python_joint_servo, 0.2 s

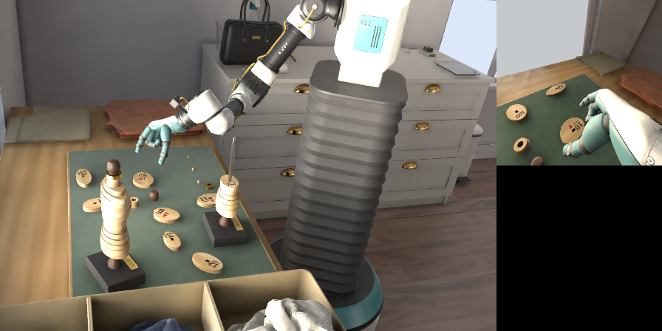R joints 11 29 83 -17 -83 123, 450 -560 106, 46 -20 -86, -41 -91 -1, 56, tips 15 -2 125, 15 95 126, 6 44 74, -10 40 66, -22 39 60. Torso joints 382. Base. Camera 1707 -57 822, -87 -14 -47, -22 97 11
arm.servo_j([0.190, 0.505, 1.448, -0.291, -1.456, 2.140])
arm.gripper.move(0.056)
arm.move_thumb(0.015, -0.002, 0.125)
arm.move_index(0.015, 0.095, 0.126)
arm.move_middle(0.006, 0.044, 0.074)
arm.move_ring(-0.010, 0.040, 0.066)
arm.move_little(-0.022, 0.039, 0.060)
torso.move(0.382)
base.move(0.000, 0.000, 0.000)

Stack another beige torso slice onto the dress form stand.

arm.servo_j([0.190, 0.506, 1.448, -0.289, -1.454, 2.140])
arm.move_index(0.015, 0.095, 0.125)
arm.move_middle(0.006, 0.043, 0.074)
arm.move_ring(-0.010, 0.040, 0.065)
arm.move_little(-0.021, 0.039, 0.060)
base.move(-0.001, -0.002, 0.005)
